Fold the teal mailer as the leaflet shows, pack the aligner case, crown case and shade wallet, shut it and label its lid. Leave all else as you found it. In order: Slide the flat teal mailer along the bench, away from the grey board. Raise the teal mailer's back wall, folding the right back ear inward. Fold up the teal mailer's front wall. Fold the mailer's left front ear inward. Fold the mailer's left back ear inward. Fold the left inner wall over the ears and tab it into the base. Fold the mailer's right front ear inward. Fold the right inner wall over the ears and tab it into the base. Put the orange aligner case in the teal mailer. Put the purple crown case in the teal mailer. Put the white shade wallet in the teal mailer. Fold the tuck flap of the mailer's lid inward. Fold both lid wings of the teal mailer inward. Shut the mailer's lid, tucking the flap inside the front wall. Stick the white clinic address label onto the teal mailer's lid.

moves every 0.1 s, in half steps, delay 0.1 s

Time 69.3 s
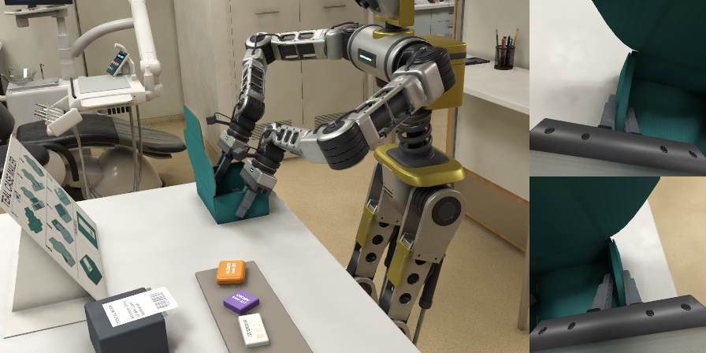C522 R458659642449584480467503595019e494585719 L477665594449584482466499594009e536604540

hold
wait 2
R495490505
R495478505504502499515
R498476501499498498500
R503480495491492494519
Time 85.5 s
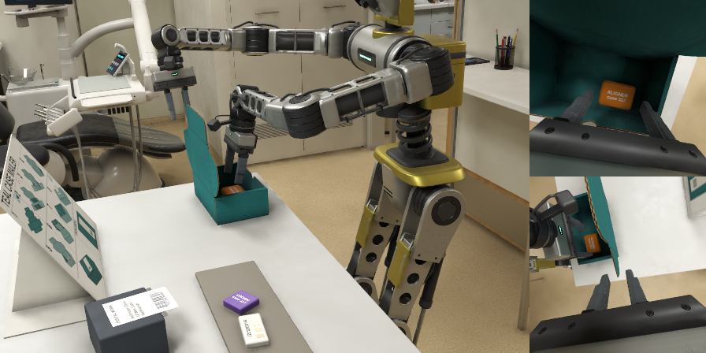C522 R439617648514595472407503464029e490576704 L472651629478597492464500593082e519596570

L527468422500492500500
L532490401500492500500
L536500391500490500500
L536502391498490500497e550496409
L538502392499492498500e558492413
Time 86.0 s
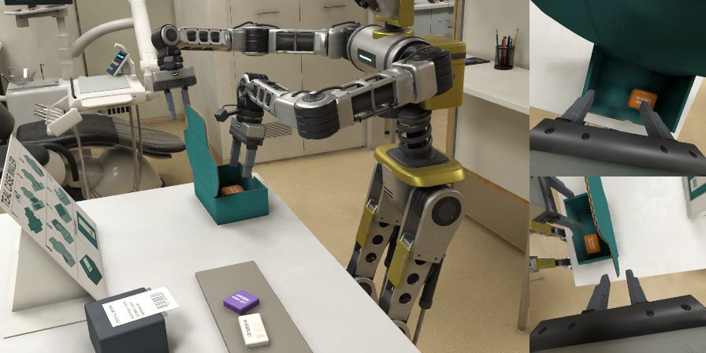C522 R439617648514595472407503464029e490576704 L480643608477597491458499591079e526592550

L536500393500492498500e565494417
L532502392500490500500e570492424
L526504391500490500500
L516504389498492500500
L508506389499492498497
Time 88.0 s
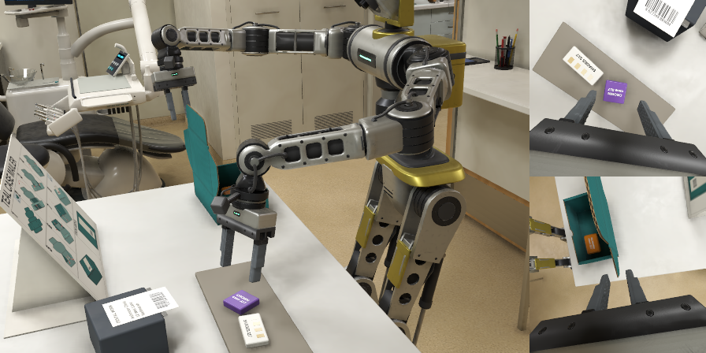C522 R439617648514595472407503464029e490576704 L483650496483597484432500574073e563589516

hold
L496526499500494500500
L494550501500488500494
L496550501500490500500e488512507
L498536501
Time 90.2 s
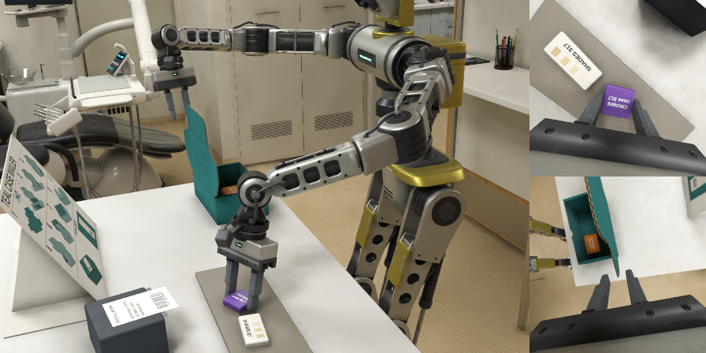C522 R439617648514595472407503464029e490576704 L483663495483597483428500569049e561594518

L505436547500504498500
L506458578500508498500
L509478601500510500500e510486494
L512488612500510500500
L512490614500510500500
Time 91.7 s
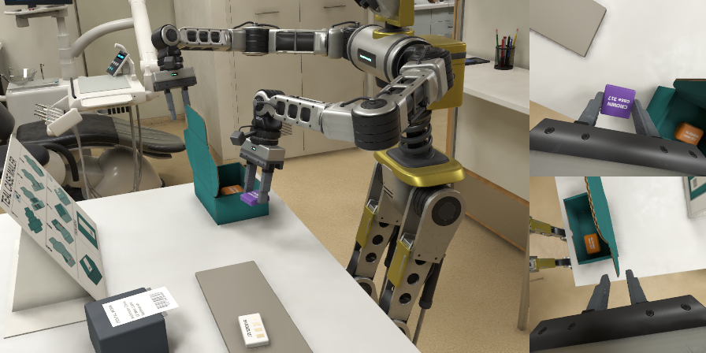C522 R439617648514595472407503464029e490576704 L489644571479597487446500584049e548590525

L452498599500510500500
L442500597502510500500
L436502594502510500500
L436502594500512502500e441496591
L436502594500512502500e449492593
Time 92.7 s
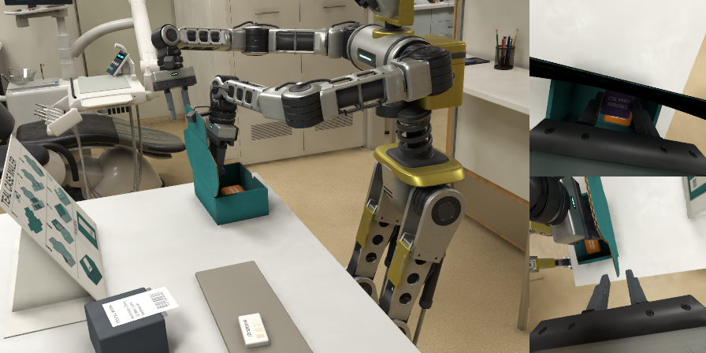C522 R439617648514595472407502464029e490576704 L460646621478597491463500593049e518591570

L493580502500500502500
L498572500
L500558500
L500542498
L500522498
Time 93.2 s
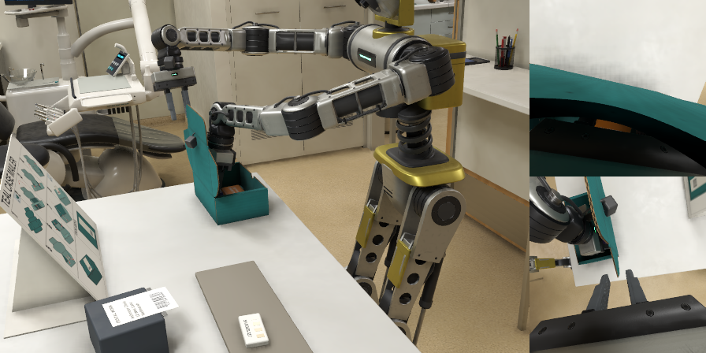C522 R439617648514595472407503464029e490576704 L458664624477597491464500593049e519600577

L500506498500500500510
L500500500500500500508
hold
hold
hold
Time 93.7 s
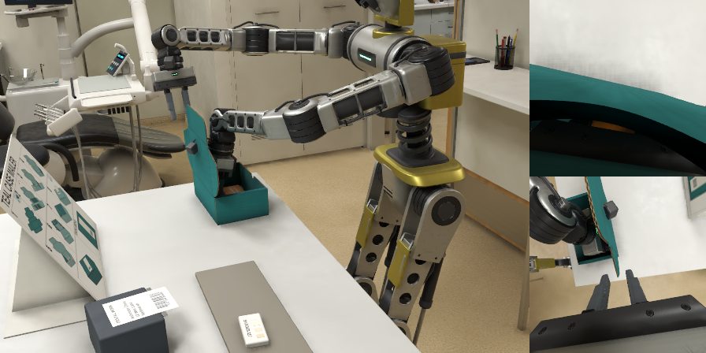C522 R439617648514595472407503464029e490576704 L458667624477597491464500593057e519602577

hold
L500476500
L500450500e493470488
L500418498
L503402497
L515412479500494500500
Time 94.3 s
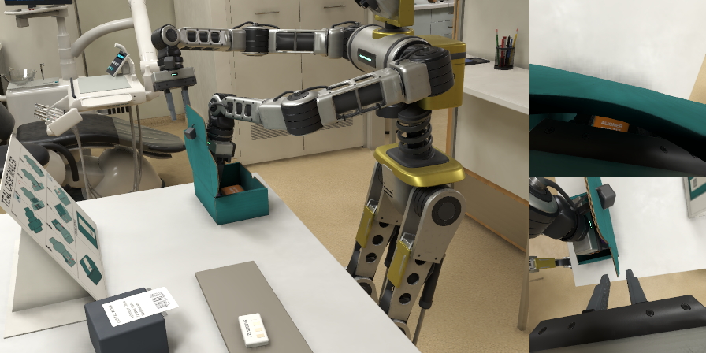C522 R439617648514595472407503464029e490576704 L458651624477597491464500593057e518594574

L529438456498488500503
L545468431498482501500e519486422
L558490413496478501500e527492412
L564502404496476501500
L566502403496474501500
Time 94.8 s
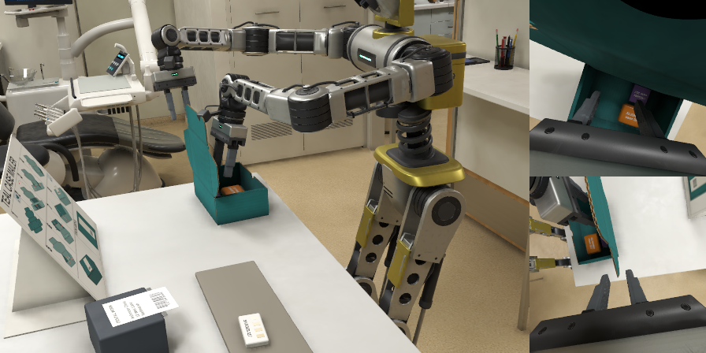C522 R439617648514595472407503464029e490576704 L469643607478596486451501587060e521590558

L566502403496474501500
L564502402496476501504
L559504401496476501500e559496426
L551504399496474501500e561492432
L539504396496472501500e561492441
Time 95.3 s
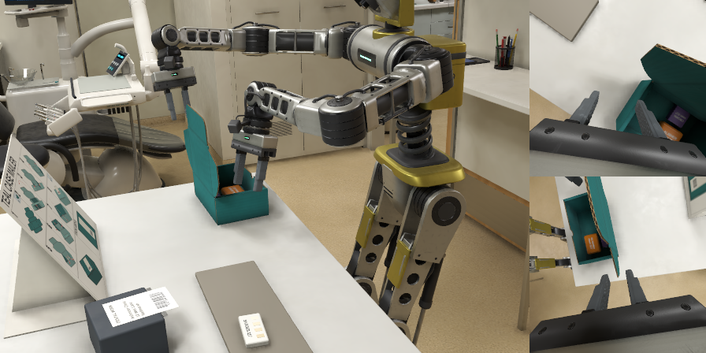C522 R439617648514595472407503464029e490576704 L486643581480595478432503574064e535591536

L528506393496470501500
L512508388496468501500
L503508385496468501500
L499506385495468503500
L499506385493468502500
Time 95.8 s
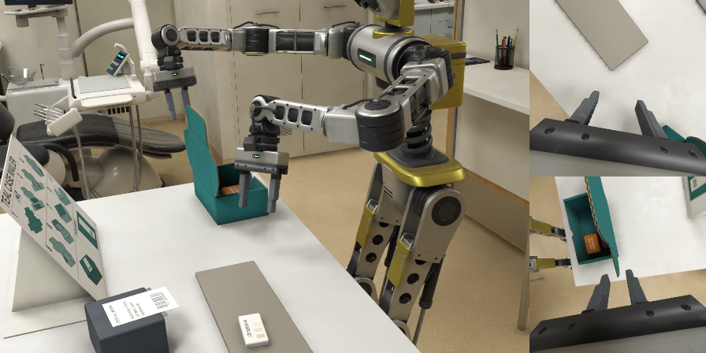C522 R439617648514595472407503464029e490576704 L490645552486594469414504551064e551590522

L499506385493468502500e533492481
L498508387495468503500e526488486
L499506385495468503500
L499506385495468503500
L498508387493470502500
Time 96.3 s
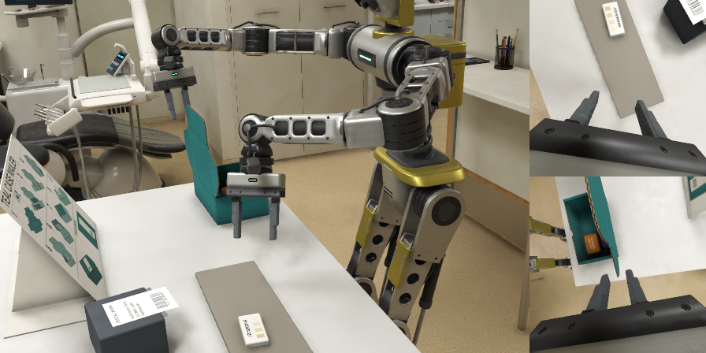C522 R439617648514595472407502464029e490576704 L490646520494592462403504523064e560588517

L498508387493470502500
L498506387495468503500
L498506387495468503500
L498508387493468502500
L499506393493470502500e460500519
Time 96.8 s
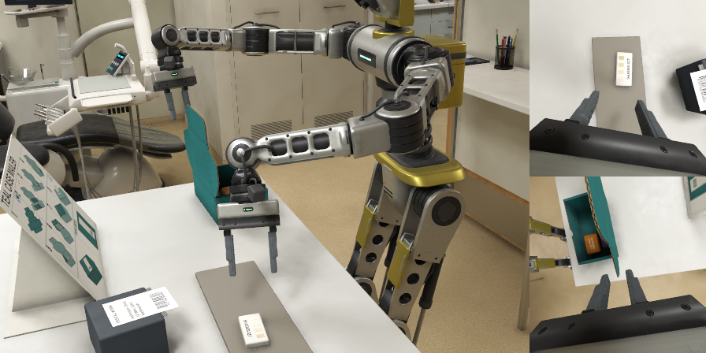C522 R439617648514595472407502464029e490576704 L490649489505590457400502493064e559589518

L498504423495478503500
L496500456497488503500
L498500483
L499500496
hold
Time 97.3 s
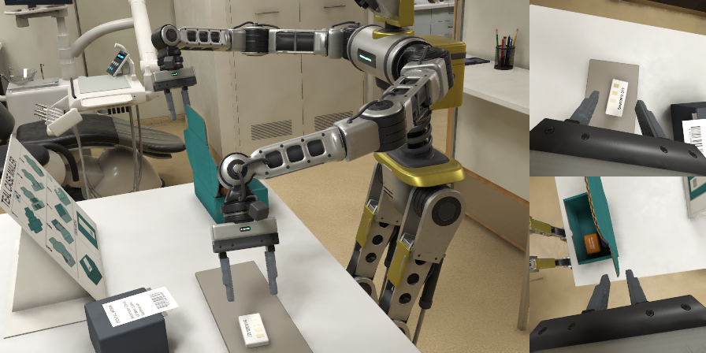C522 R439617648514595472407503464029e490576704 L490649475509589456402500479064e552590522

hold
hold
L497526497
L493550494
L493558496
L496552499
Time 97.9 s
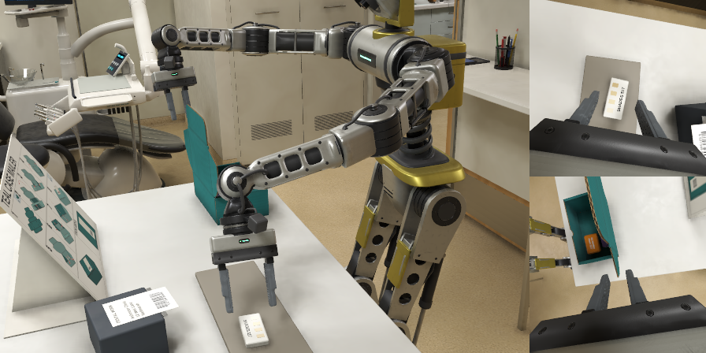C522 R439617648514595472407503464029e490576704 L489656474509589456402500479064e550592523

L500544500
L500534500
L500518500
hold
hold
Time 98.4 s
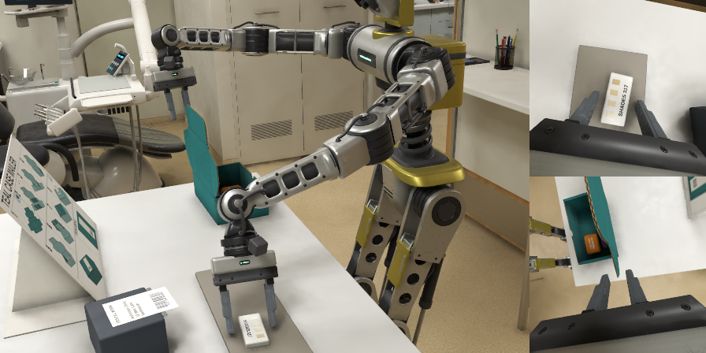C522 R439617648514595472407503464029e490576704 L489665474509589456402500479064e547597527

L500498500500500500470
hold
L500500500
hold
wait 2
L500468500
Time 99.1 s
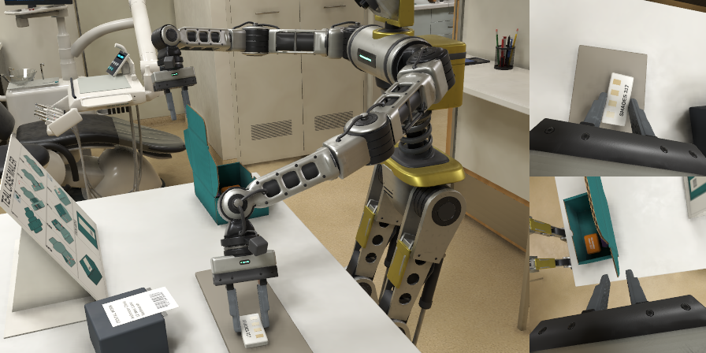C522 R439617648514595472407503464029e490576704 L489665474509589456402500479039e547597527

L500436502
L499424520500506500500
L501436546500512500500e538466468
L503460575500522500500e547470468
L503482597500530498500e543486475
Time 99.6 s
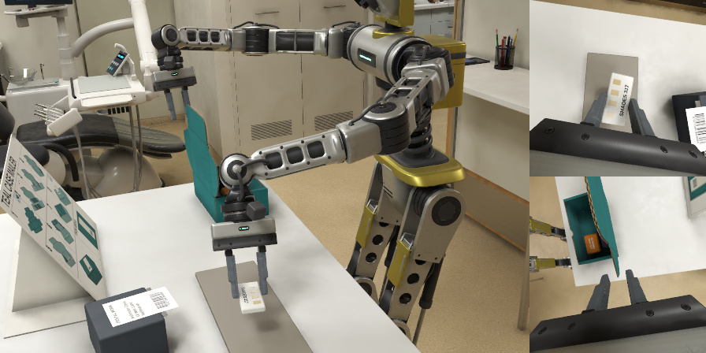C522 R439617648514595472407503464029e490576704 L489650480506589455401499486039e554591521

L503492610500532498500e533494483
L502494613500532500500
L502494613500532500500
L502494613502532499500
L502496613502534499500
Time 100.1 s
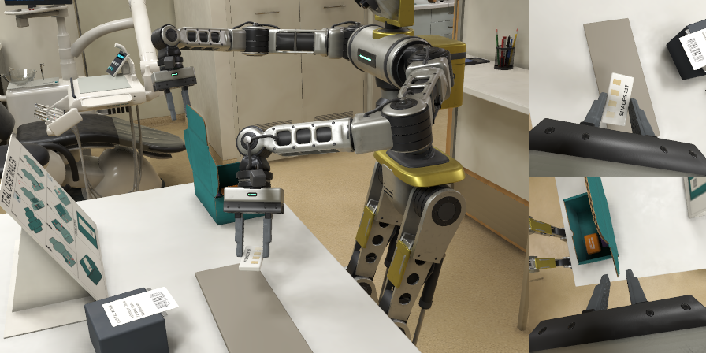C522 R439617648514595472407503464029e490576704 L489647510492589454401500516039e562588516

L501496615500534500500
L501494615500534500500e479502509
L502492613500532498500e472498512
L502492612500532498500e465500516
L502494613502534500500e462504520
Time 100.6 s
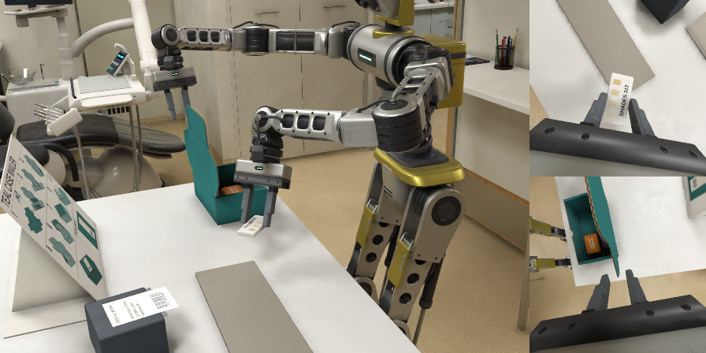C522 R439617648514595472407503464029e490576704 L490645540480589459411500545039e559589518

L502494613502534500500e457504525
L500492613500532500500
L494494612500532500500
L486496610500534498500
L474498607500534498500
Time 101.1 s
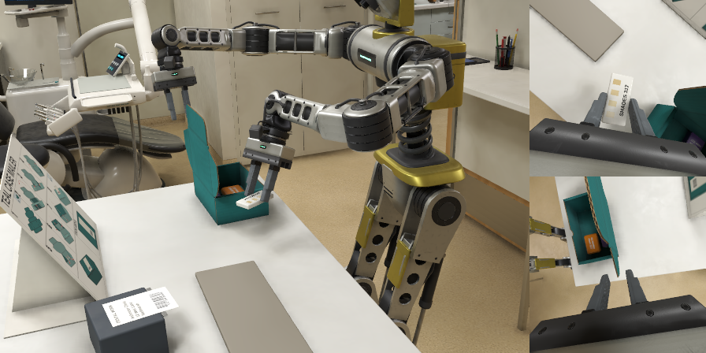C522 R439617648514595472407503464029e490576704 L489644571468589467429500570039e546591526

L462498606500534500500e439500557
L453500604502534500500e442496562
L447502600502534500500
L450512589500532500500
L458526572500528502500
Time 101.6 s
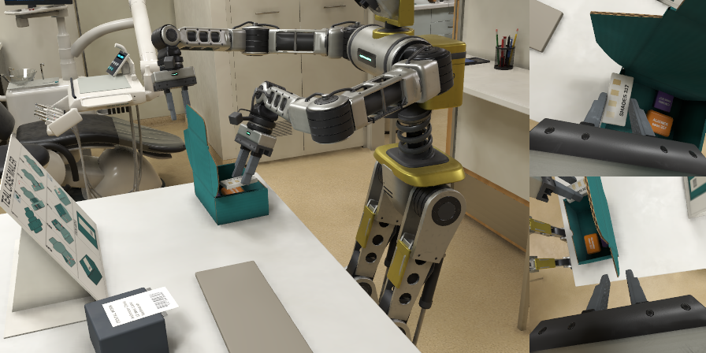C522 R439617648514595472407503464029e490576704 L478644599460589479454500589039e530591542

L475552545501518502500
L489572520
L497576503e504534511
L500570500e504528509
L502556500e504524507
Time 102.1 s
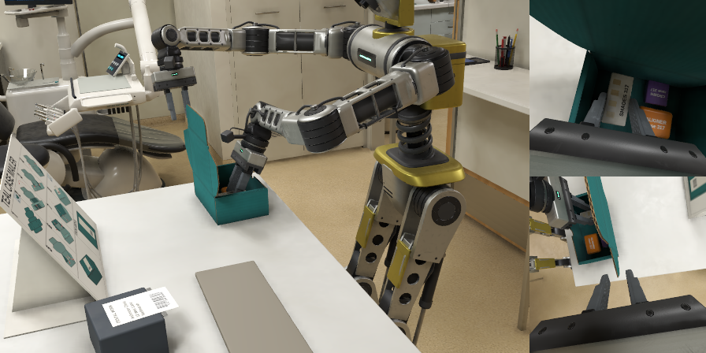C522 R439617648514595472407503464029e490576704 L473659607457589484464500593039e527599551

L502542500
L500520498
L500506498500500500510
L500502498500500500508
hold
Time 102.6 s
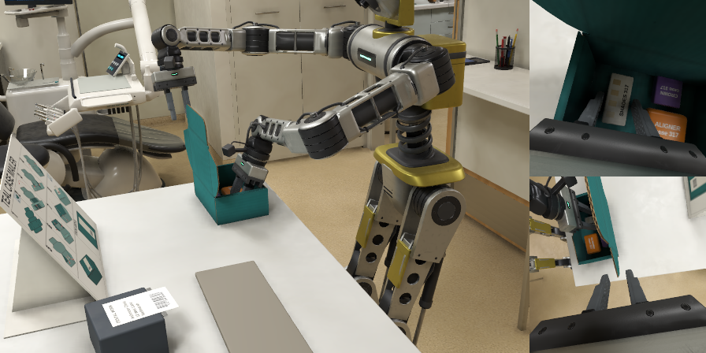C522 R439617648514595472407502464029e490576704 L473667607458589484464500593048e527603552

hold
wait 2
L500478500
L500450500
L498418500
L498400500e490446489
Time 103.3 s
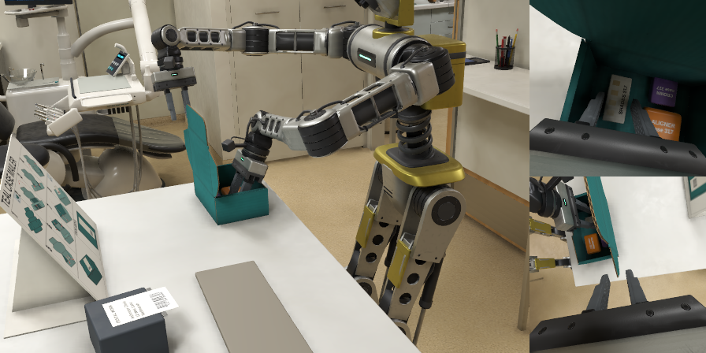C522 R439617648514595472407503464029e490576704 L473662607458589484464500593047e527601552

L498404500500508500500
L499420498500518500497
L499440496500528500500
L499454498502536500500
L498462500502538500500
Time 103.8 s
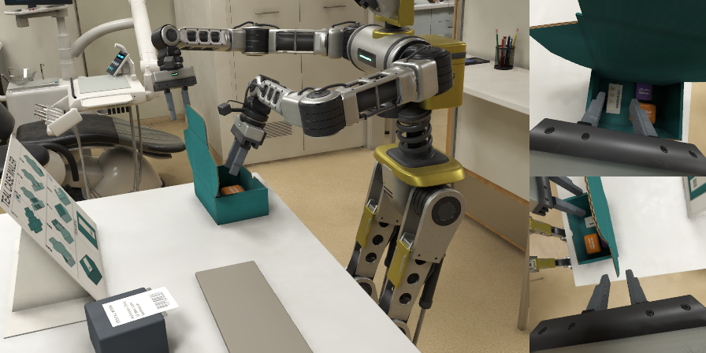C522 R439617648514595472407503464029e490576704 L473639607456589489476500597044e527589547

L497462497501538502500
L499464498501540502500
L499462498502540500496
L499462498500538500500
L499462498500538500500e515478481
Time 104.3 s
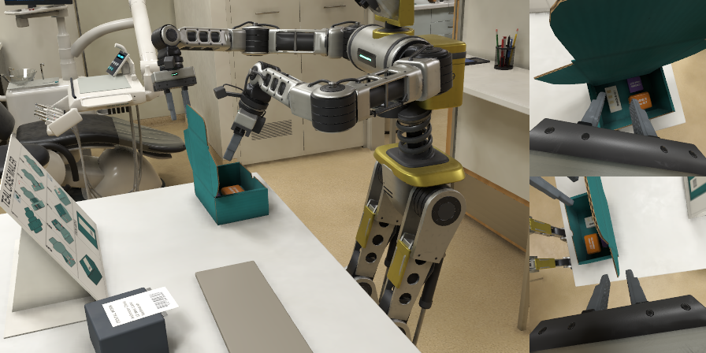C522 R439617648514595472407503464029e490576704 L473628606454589509516498599040e533584537

L500462498502540500500e517482479
L501462496501540502497e517484479
L501464496501538502500
L501462496500538500500
L500460498500540500500
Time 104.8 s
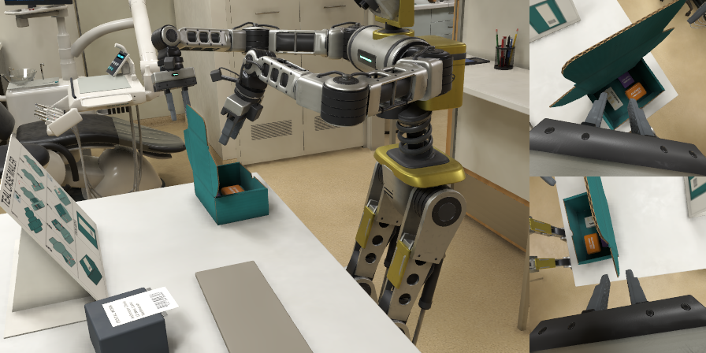C522 R439617648514595472407503464029e490576704 L473619605459588524547498588037e536580533

L501462496502540500496
L501464496501538502500
L503464495501538502500
L501464496500540500500
L499464496500540500497
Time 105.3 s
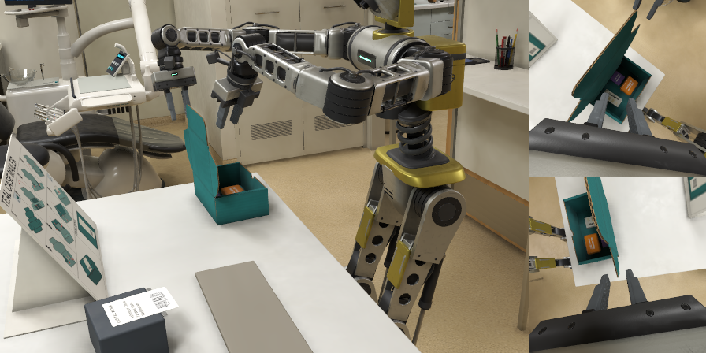C522 R439617648514595472407503464029e490576704 L473608604469587538575497566033e538578532

L497468495501540502500
L490474491501536502500
L465480483500526500500
L442482474500514500500
L436490474e474486533
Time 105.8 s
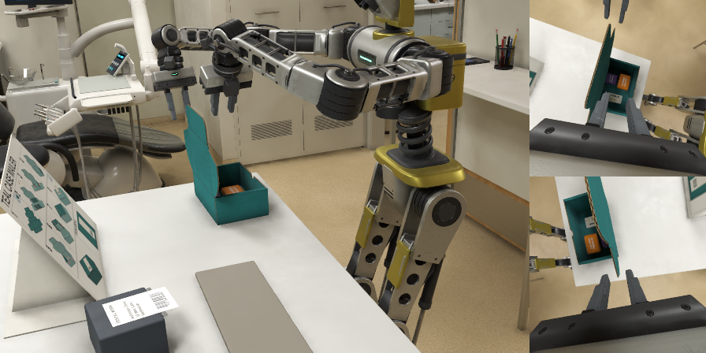C522 R439617648514595472407502464029e490576704 L470600602483587547592497538030e534577536

L445498479e479484528
L468502486e488494518
L489502495e497502505
hold
hold
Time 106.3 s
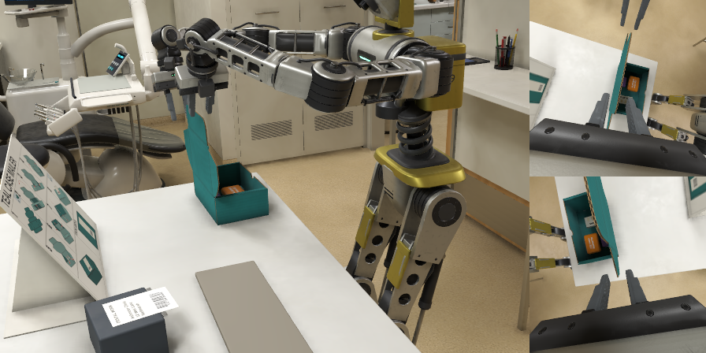C522 R439617648514595472407503464029e490576704 L459599597484587547593497536030e529575542

R508526494500502502500 L497522512500500502500
R512550486500506502500 L494540523
R510562484e502522511 L493550527
R508558483e500522500 L492544525
R505536489e500518498 L494528515
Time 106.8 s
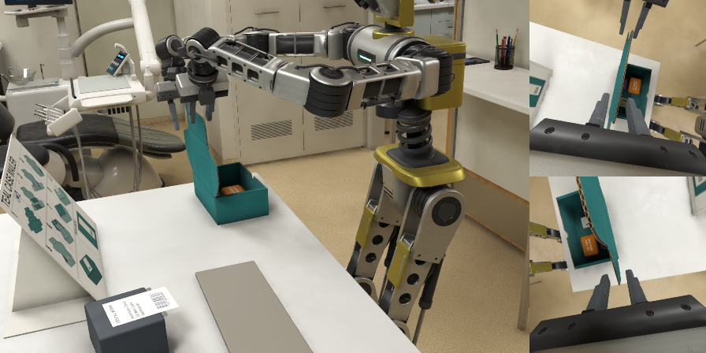C522 R441625645512595471406502466029e490580706 L458606601483587547593498536030e529578543

Re499504498
hold
hold
hold
R500500500500500500471 L500500500500500500470
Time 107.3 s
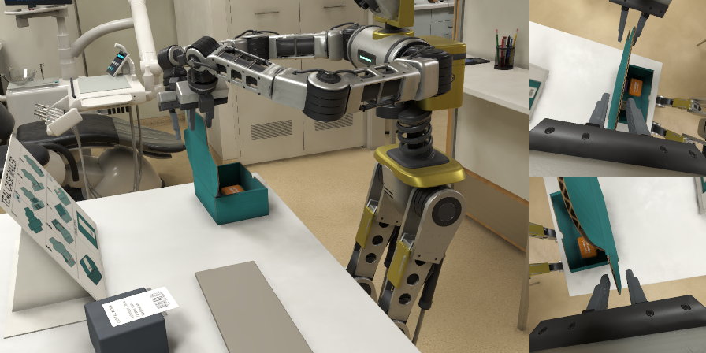C522 R442630644512595471406502466029e490582706 L457609603483587547593498536030e528580544

hold
hold
hold
L500500500499500504500
L506502501494500515500
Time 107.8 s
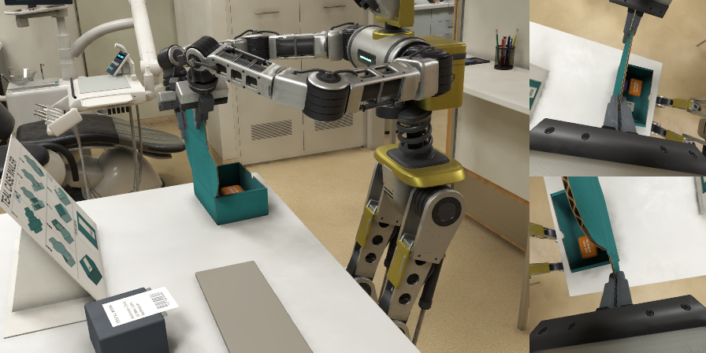C522 R442630644512595471406502466002e490582706 L457609603483587547593498536002e528580544

L510502502489500528500
L511502505485500536500
L511504505485500536500e527494465
L512506503485500536500e526494469
Re500500498 L512506503485500536500e524502475
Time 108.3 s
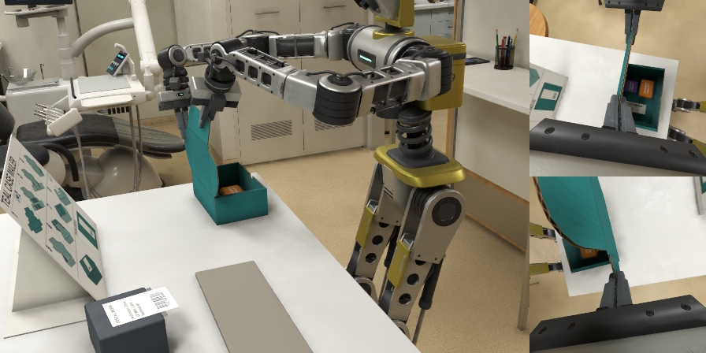C522 R441630644512595471406501466002e490581706 L459610604462584539590525536002e534580536

L510508502485502538500
L510508502485502536500
L510510502485500536500
L510510502485500536500
L508512502485500536500
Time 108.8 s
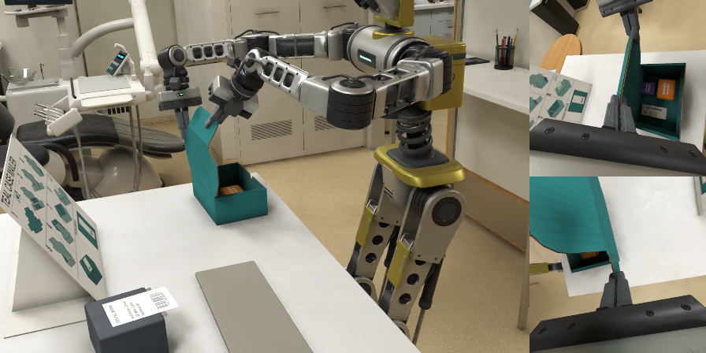C522 R441630644511595471406501466002e490582706 L462611605435570528576558530002e539582531

L506512501485500536500
L506514501485500536500
L506514501486500534500
L506514501486500534500
L504514499486500534500
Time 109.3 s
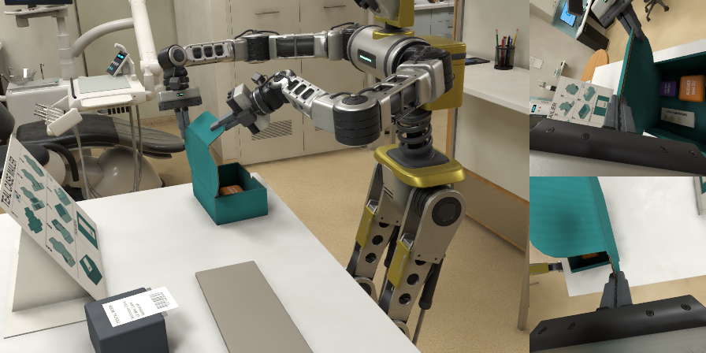C522 R441630644511595471406501466002e490581706 L465613606414547520551584520002e542590529

L502516499485500536500
L502516499485500536500
L502516499486500534500
L502514499487500528500e512530503
L502506492497500503500e505496495
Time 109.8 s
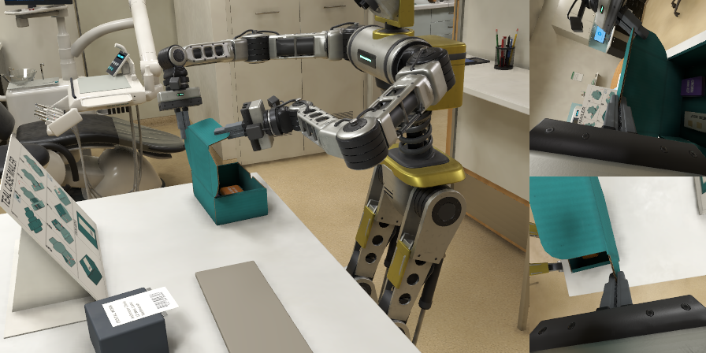C522 R442630644512595471406501466002e490581706 L466616606403518516520598508002e545602530

L502496484508500477516
L505492470513498464500
L510490459511494462523
L513488456511494464500
L513486454511494464500
